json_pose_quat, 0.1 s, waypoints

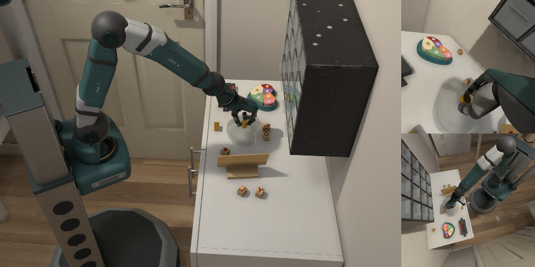R 554 -112 854, 3 6 -100, 94 -33 1, 9, tips 15 30 124, 16 64 125, 6 43 65. Base. Camera -44 -1013 1855, 31 65 -70, 89 -45 -2
{"arm": {"position": [0.554, -0.112, 0.854], "rotation": [0.015, -0.816, -0.577, -0.027], "gripper": 0.009, "thumb": [0.015, 0.030, 0.124], "index": [0.016, 0.064, 0.125], "middle": [0.006, 0.043, 0.065]}, "base": [0.000, 0.000, 0.000]}

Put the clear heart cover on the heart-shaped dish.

{"arm": {"position": [0.583, -0.090, 0.887], "rotation": [0.016, -0.816, -0.577, -0.026], "gripper": 0.000, "thumb": [0.017, 0.046, 0.118], "index": [0.018, 0.048, 0.119], "middle": [0.006, 0.044, 0.064]}, "base": [0.000, 0.000, 0.001]}
